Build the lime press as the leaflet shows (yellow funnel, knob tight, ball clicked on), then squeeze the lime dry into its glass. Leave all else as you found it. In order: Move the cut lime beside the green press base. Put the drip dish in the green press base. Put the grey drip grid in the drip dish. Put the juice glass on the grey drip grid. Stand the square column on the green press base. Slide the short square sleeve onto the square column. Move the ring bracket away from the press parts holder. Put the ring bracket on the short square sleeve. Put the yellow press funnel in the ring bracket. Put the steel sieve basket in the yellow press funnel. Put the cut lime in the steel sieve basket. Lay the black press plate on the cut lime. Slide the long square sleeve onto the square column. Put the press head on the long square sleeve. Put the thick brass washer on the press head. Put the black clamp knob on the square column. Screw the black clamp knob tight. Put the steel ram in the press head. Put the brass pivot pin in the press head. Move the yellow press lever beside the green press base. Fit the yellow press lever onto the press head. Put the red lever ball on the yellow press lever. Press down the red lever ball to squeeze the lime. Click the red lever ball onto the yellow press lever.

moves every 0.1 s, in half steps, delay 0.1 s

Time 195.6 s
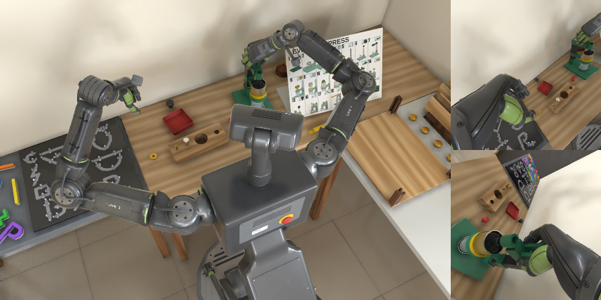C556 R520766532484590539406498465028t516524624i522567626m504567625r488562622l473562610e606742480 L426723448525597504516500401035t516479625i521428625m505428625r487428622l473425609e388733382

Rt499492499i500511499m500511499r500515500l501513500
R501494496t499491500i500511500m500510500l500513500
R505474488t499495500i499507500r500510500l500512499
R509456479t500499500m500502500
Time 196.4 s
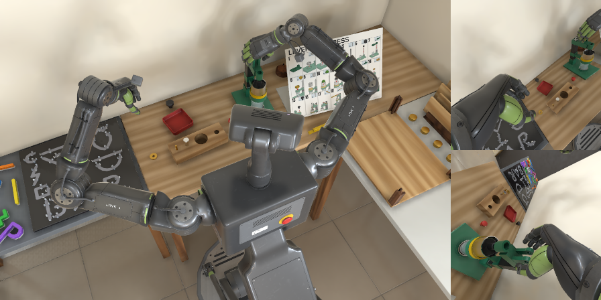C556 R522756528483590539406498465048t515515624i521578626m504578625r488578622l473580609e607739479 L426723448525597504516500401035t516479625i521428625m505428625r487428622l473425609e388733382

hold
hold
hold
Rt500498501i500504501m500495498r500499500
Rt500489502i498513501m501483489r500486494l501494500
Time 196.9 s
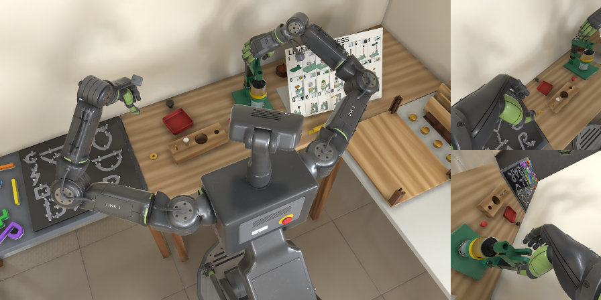C556 R522755528484591539406498465048t515515624i521578626m504578625r488578622l473580609e607739479 L426723448525597504516500401035t516479625i521428625m505428625r487428622l473425609e388733382

Rt500480500i496521499m502470471r501467476l504473492
Rt500477498i495522497m502472456r502465456l506459471
Rt500483497m502483462r502479454l505468457
Rr501494470l502487461
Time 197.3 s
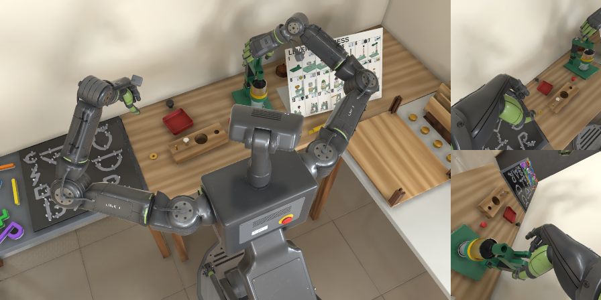C556 R522755528484591539407498464063t515497625i517599626m505550598r489546597l477552599e606739479 L426723448525597504516500401035t516479625i521428625m505428625r487428622l473425609e388733382

Rm500499493l500499480
Rr500501497l500500495
Rm500500499r500500498l501500498
R485490489500502500500t500515501i499484500l501501498e496490501
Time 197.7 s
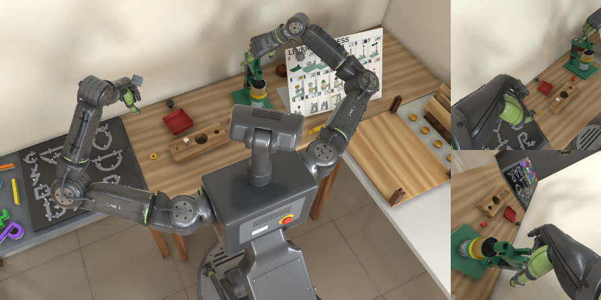C556 R522755528483591539406498465071t515488623i516605624m506543575r490540567l478538562e607739479 L426723448525597504516500401035t516479625i521428625m505428625r487428622l473425609e388733382

R459476475496508499500t500517499r500500499l500501498e480478509
R435470460492514500500t500516496i500486495e465474517
R418478450490518500500t500512489i501486483e459476518
R411494445490518500500t501511489i501488484e455478519
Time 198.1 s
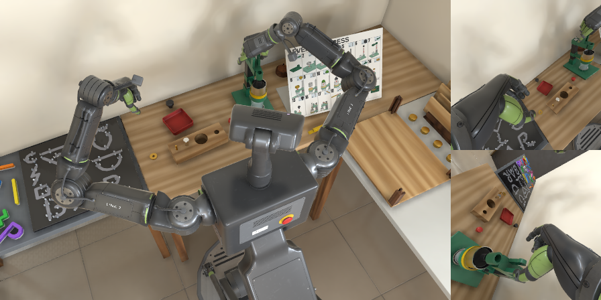C556 R514752523486592537405498470048t515504622i515589623m506544574r490540566l479539560e603735481 L426723448525597504516500401035t516479625i521428625m505428625r487428622l473425609e388733382

R413514447490518500500t501503498i501494494e453488519
R418534449488518503500t500508495i500497500m500500499r500500499l501500499e455492517
R423550452488518503500t500505493i500498498m500499500r500500501l501500500
R423554454490516502500t500503492i500499496m500499500r500500501
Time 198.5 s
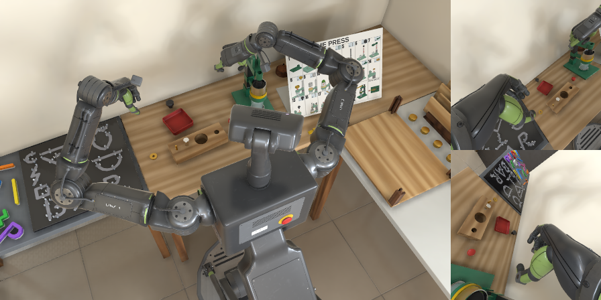C556 R495755511491595531401496484032t516513615i516577611m506544574r490540566l479539560e593732485 L426723448525597504516500401035t516479625i521428625m505428625r487428622l473425609e388733382

R426556456492516500500t500500496i500500498m500500501
R426558456490516500500t500502498i500498499m500501500r500500499
R425556454490516502500t500501500i500499500
R425558454490516502500i500501500e429504511
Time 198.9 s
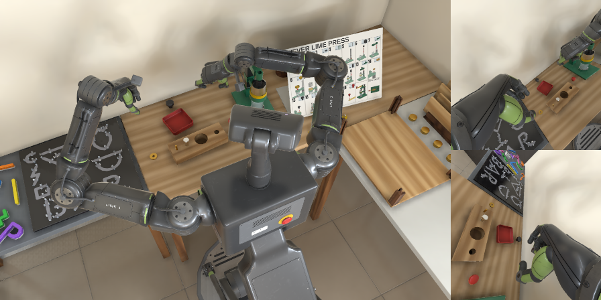C556 R478768502494597525400495497027t516518607i516575608m506543575r490540566l479539560e580733488 L426723448525597504516500401035t516479625i521428625m505428625r487428622l473425609e388733382

R426558456492516502500i500501500e424506508
R428558455492516500500
R428558455490518500500
R428556457490518502500
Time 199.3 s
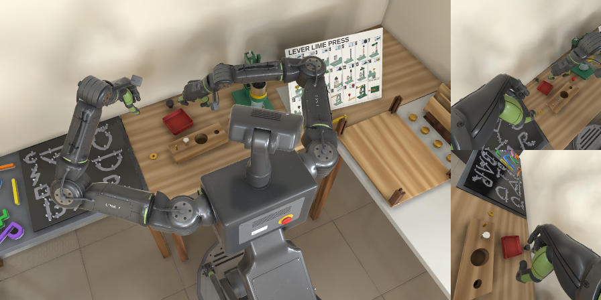C556 R462781491497598519401495509026t516518607i516575607m506544574r490540566l479539560e563735490 L426723448525597504516500401035t516479625i521428625m505428625r487428622l473425609e388733382

R428556457490516502500
R428558455490516502500
R428556455492516502500e415530479
R428556457492516502500e415528473
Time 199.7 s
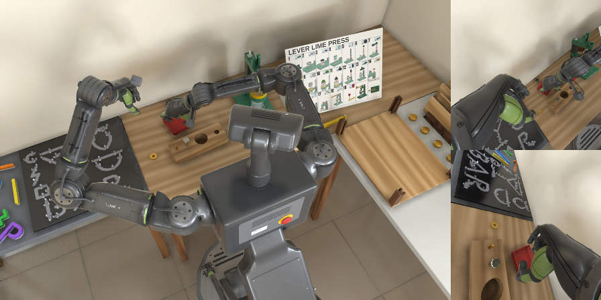C556 R445794481499599511403496523026t516518607i516575607m506544574r490540566l479539560e545742489 L426723448525597504516500401035t516479625i521428625m505428625r487428622l473425609e388733382

R428556457490516502500
R430556457490516500500e419556460
R433554458492516500500e425564454
R445546466494512501500e440556457
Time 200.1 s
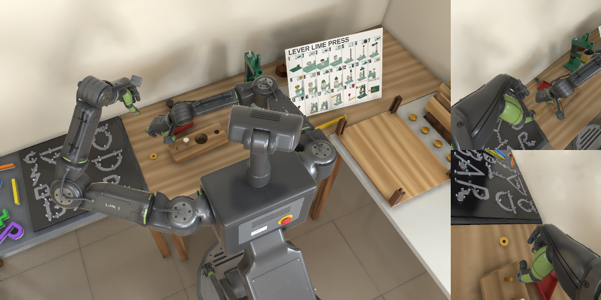C556 R429807471500600504406498535026t516518607i516575607m506544574r490540566l479539560e526751481 L426723448525597504516500401035t516479625i521428625m505428625r487428622l473425609e388733382

R461534476496508501500e459548465
R478514487499506502500e478534476
R495504495
R502498500
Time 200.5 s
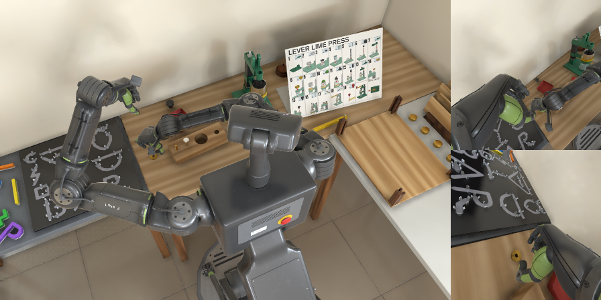C556 R419815466500600500409500541026t516518607i516575607m506544574r490540566l479539560e517761474 L426723448525597504516500401035t516479625i521428625m505428625r487428622l473425609e388733382

hold
hold
hold
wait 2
R504496501
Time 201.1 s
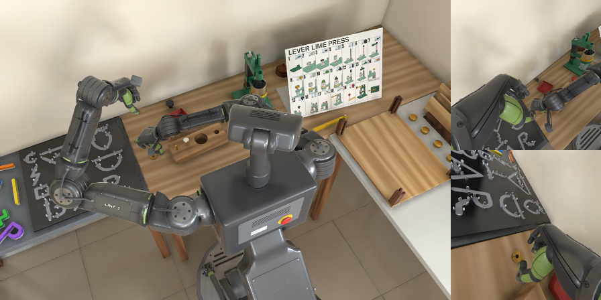C556 R419815466499600500409499542026t516518607i516575607m506544574r490540566l479539560e517762474 L426723448525597504516500401035t516479625i521428625m505428625r487428622l473425609e388733382

hold
R504498499
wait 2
R503516497
R505534495498500499500
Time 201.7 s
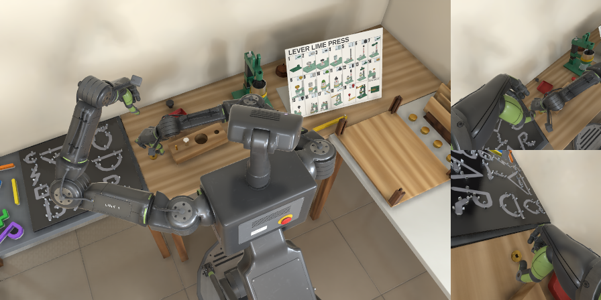C556 R419815466499600500409499542026t516518607i516575607m506544574r490540566l479539560e517762474 L426723448525597504516500401035t516479625i521428625m505428625r487428622l473425609e388733382

R505540495
R503538497
R501530498
R502520500
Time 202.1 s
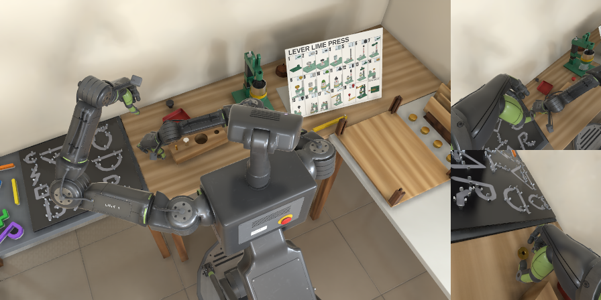C556 R419824465500600499409500542026t516518607i516575607m506544574r490540566l479539560e517766472 L426723448525597504516500401035t516479625i521428625m505428625r487428622l473425609e388733382

R504510499
R504502499
hold
hold
Rt501505500i500495501
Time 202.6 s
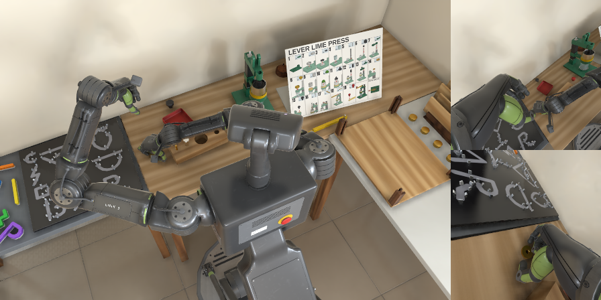C556 R419827465500600499409500542026t516518607i516575607m506544574r490540566l479539560e517768472 L426723448525597504516500401035t516479625i521428625m505428625r487428622l473425609e388733382

hold
hold
Ri500495500
Ri500495500
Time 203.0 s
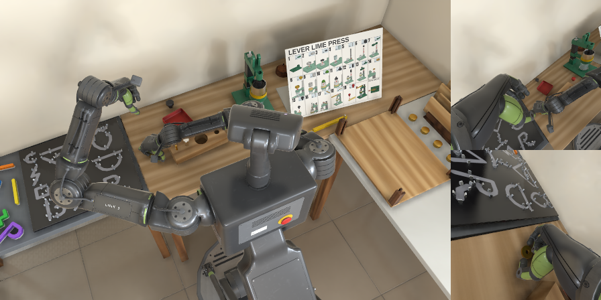C556 R419827465500600499409500542019t517523607i517571608m506544574r490540566l479539560e517768472 L426723448525597504516500401035t516479625i521428625m505428625r487428622l473425609e388733382

Rt500496500i501495500
Ri501495500
Ri501495500
Ri500496500
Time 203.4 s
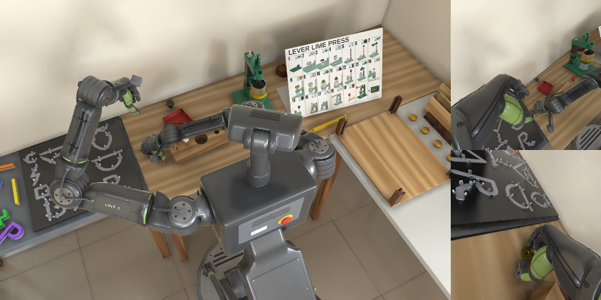C556 R419827465500600499409500542019t517521606i518565607m506544574r490540566l479539560e517768472 L426723448525597504516500401035t516479625i521428625m505428625r487428622l473425609e388733382

Ri500496500
Ri500496500
Ri501496500
Ri500500501
Rt500503499i500499499m500500499l500500499
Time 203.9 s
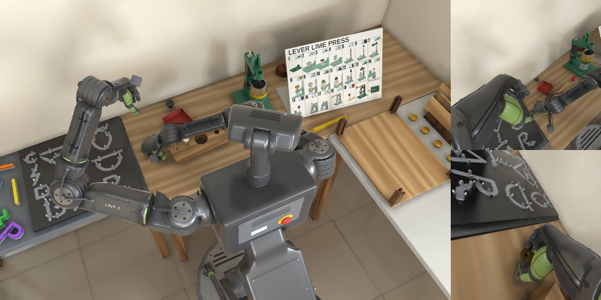C556 R419827465500600499409500542017t517520606i518560607m506544574r490540566l479539560e517768472 L426723448525597504516500401035t516479625i521428625m505428625r487428622l473425609e388733382

Rt500505499i500498499m500500497r500500497l500500497
hold
Rm500500497r500500497l501500497
Rt500502499m500500497r500500497l501500498
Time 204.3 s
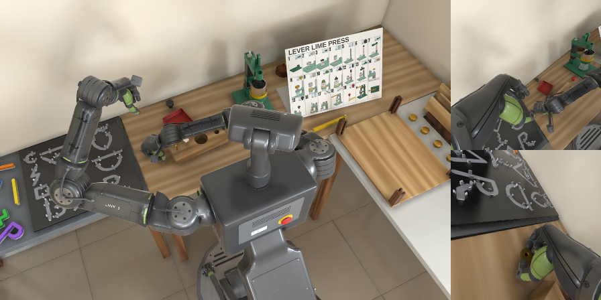C556 R420827465500600499409500542016t517522607i518562608m506544572r490540563l479539557e517768472 L426723448525597504516500401035t516479625i521428625m505428625r487428622l473425609e388733382

Rm500500497l500500498
hold
Rm500500497r500501498l500501498
hold
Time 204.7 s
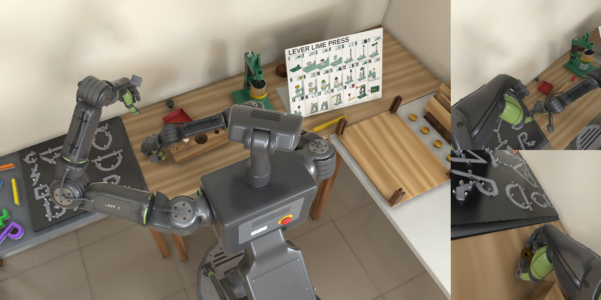C556 R419827465500600499409500542016t517522607i518562608m506544568r490540561l479539555e517768472 L426723448525597504516500401035t516479625i521428625m505428625r487428622l473425609e388733382

R502498500
R502496500m500500499r500501499l500501499
R502494500
R502490500
R502488500
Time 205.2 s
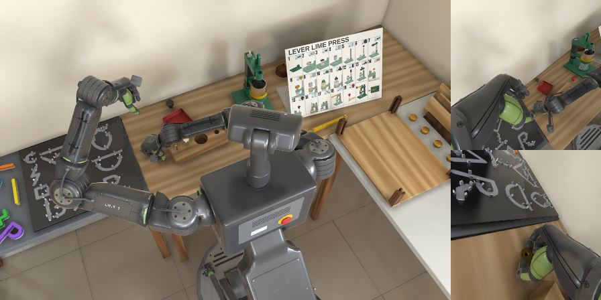C556 R419827465500600499409500542016t517522607i518562608m506544566r490541559l479541553e517768472 L426723448525597504516500401035t516479625i521428625m505428625r487428622l473425609e388733382

R502482500
R502474500i501496498r499501499
R502476500
hold
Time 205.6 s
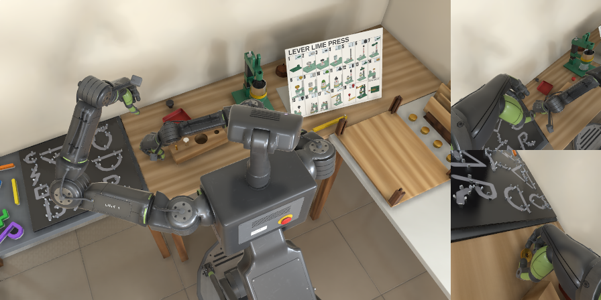C556 R419823465500600499409500542015t517522607i518561608m506544566r490541558l478541553e517766472 L426723448525597504516500401035t516479625i521428625m505428625r487428622l473425609e388733382

hold
hold
R516470508
R532440521
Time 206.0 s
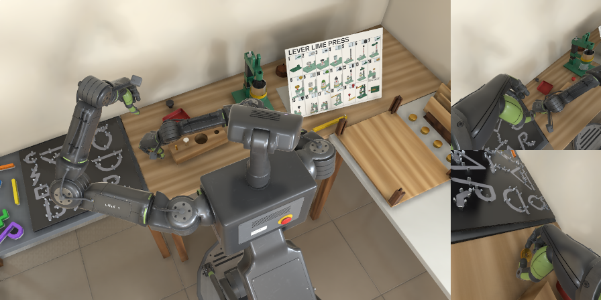C556 R419822465500600499409500542015t517522607i518561608m506544566r490542558l478541553e517766473 L426723448525597504516500401035t516479625i521428625m505428625r487428622l473425609e388733382

R550430537500500502500
R565434548
R571434555
R571434555502500500500
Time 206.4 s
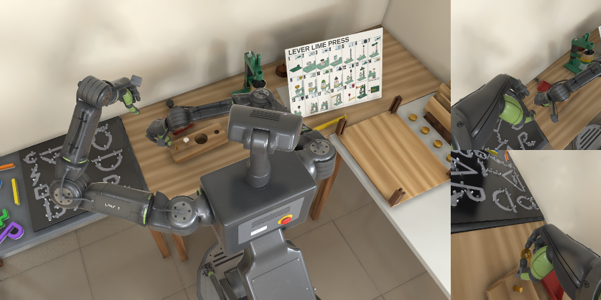C556 R429809473499600500409499542015t517522607i518561608m506544566r490542558l478541553e528760481 L426723448525597504516500401035t516479625i521428625m505428625r487428622l473425609e388733382

R570436553
R568436554e566464526
R571436555e567466521
R571434555e568468517
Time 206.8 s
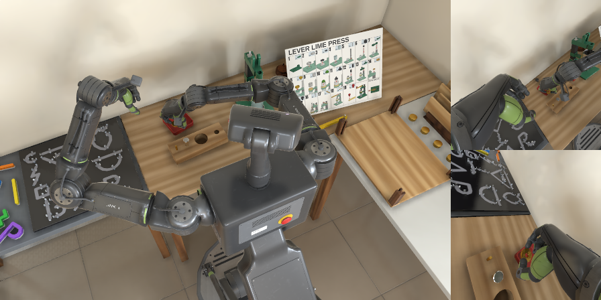C556 R444795485499600501409499542015t517522607i518561608m506544566r490542558l478541553e543753488 L426723448525597504516500401035t516479625i521428625m505428625r487428622l473425609e388733382

R571434555500500500500e567470513
R570436553e563472508
R570436553
R570436553
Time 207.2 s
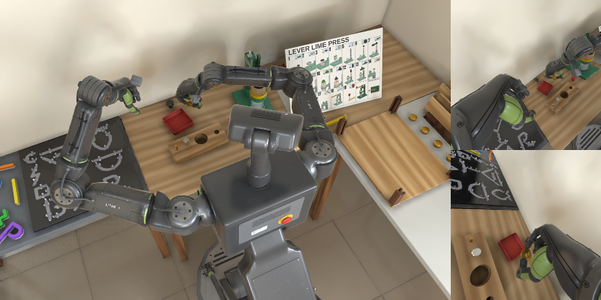C556 R459781498499600501409499542015t517522607i518561608m506544566r490542558l478541553e558746491 L426723448525597504516500401035t516479625i521428625m505428625r487428622l473425609e388733382

R571436555502502500500
R571436555
R571436555
R570436553
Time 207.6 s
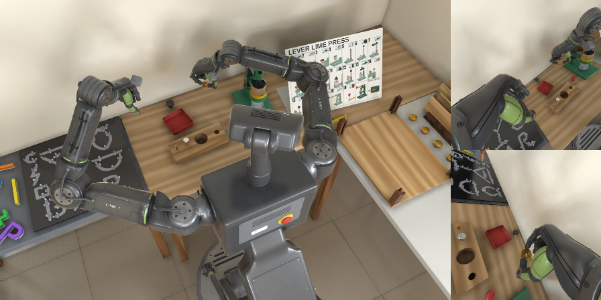C556 R474768511499600502410498543015t517522607i518561608m506544566r490542558l478541553e570742491 L426723448525597504516500401035t516479625i521428625m505428625r487428622l473425609e388733382

R570436553
R570436553e527472494
R571438555502500501500e529472491
R573446557
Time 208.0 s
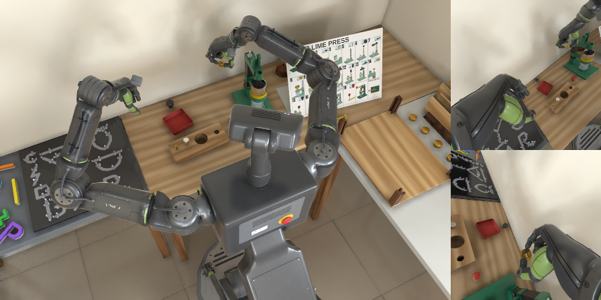C556 R490754523499600501410498543015t517522607i518561608m506544566r490542558l478541553e578737490 L426723448525597504516500401035t516479625i521428625m505428625r487428622l473425609e388733381

R578472560
R579498564
R574526561
R564542553
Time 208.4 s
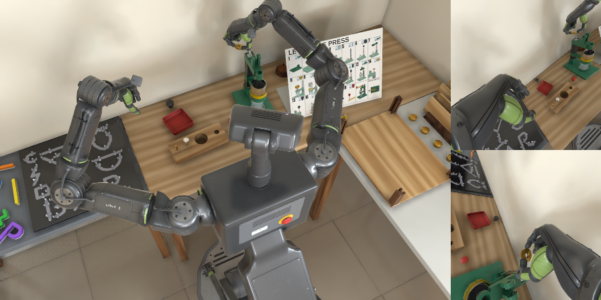C556 R506747537498600503409497542015t517522607i518561608m506544566r490542558l478541553e583735488 L426723448525597504516500401035t516479625i521428625m505428625r487428622l473425609e388733382

R540544532
R519536512
R504520501
hold
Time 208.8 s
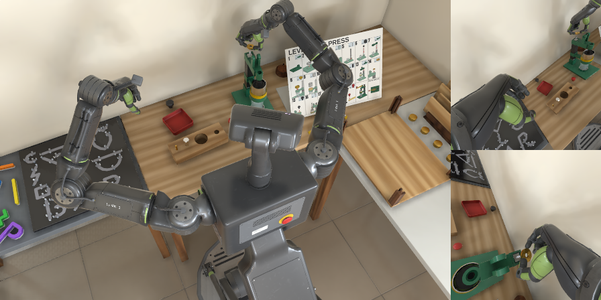C556 R515757545498600502409497542015t517522607i518561608m506544566r490542558l478541553e588740488 L426723448525597504516500401035t516479625i521428625m505428625r487428622l473425609e388733382

hold
hold
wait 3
R499498496
hold
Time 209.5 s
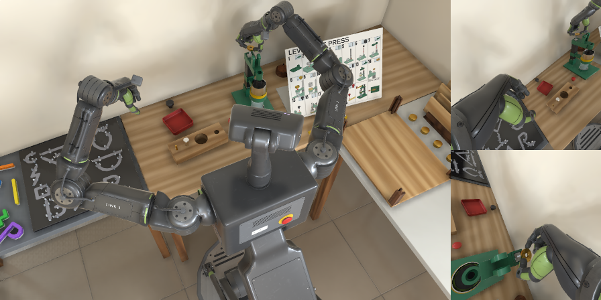C556 R515758545498600503410497543015t517522607i518561608m506544566r490542558l478541553e588741488 L426723448525597504516500401035t516479625i521428625m505428625r487428622l473425609e388733382

hold
hold
R500498498503500495500
R499500496506502492500
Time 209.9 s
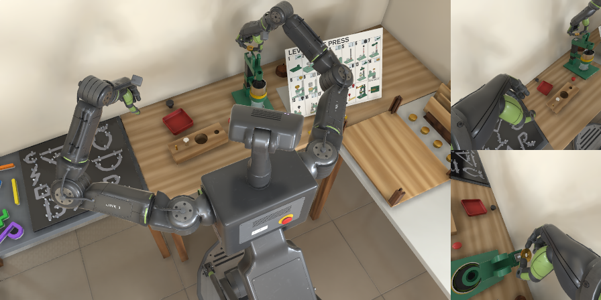C556 R515758545499600503410498543015t517522607i518561608m506544566r490542558l478541553e588741488 L426723448525597504516500401035t516479625i521428625m505428625r487428622l473425609e388733382

R499502494508502490500
R499502496508500490500e501486498
R499500496508500490500
R499500496508500490500
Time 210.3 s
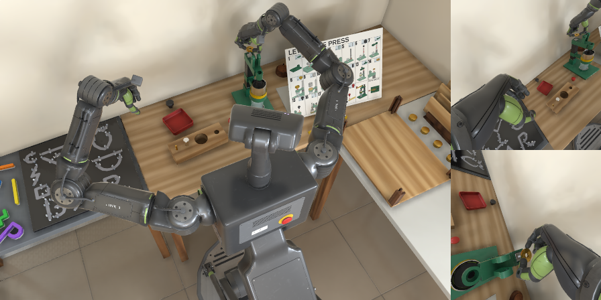C556 R515759544506599508410502543015t517522607i518561608m506544566r490542558l478541553e588739487 L426723448525597504516500401035t516479625i521428625m505428625r487428622l473425609e388733382

R499502496506500490500
R499502496506500492500
hold
hold
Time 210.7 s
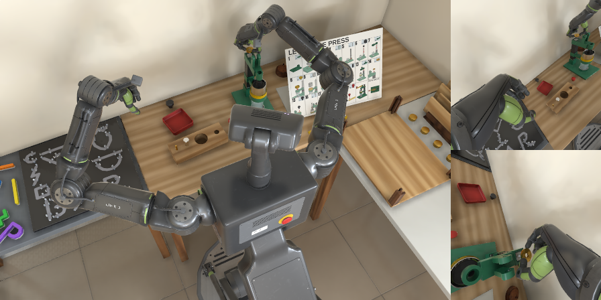C556 R515759544513598513410506543015t517522607i518561608m506544566r490542558l478541553e587738487 L426723448525597504516500401035t516479625i521428625m505428625r487428622l473425609e388733382

hold
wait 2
R502506501500500498500
R502516501501500496500
R502518500
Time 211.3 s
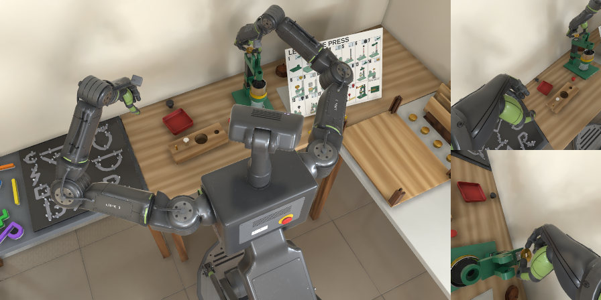C556 R515761545514598513410507543015t517522607i518561608m506544566r490542558l478541553e587738487 L426723448525597504516500401035t516479625i521428625m505428625r487428622l473425609e388733382

R502516500
R502514500
R501514498
hold
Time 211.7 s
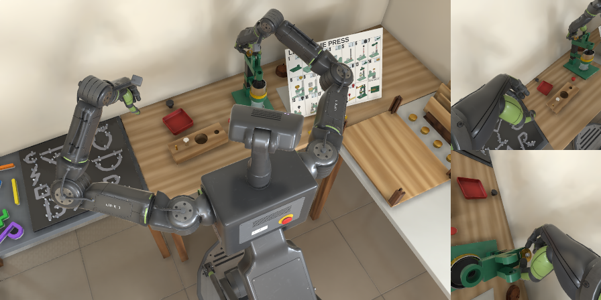C556 R515765545514598514410507543015t517522607i518561608m506544566r490542558l478541553e588740488 L426723448525597504516500401035t516479625i521428625m505428625r487428622l473425609e388733382

hold
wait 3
Ri500498499
R500496498t501500500i500499500
Rt500498500i500502500
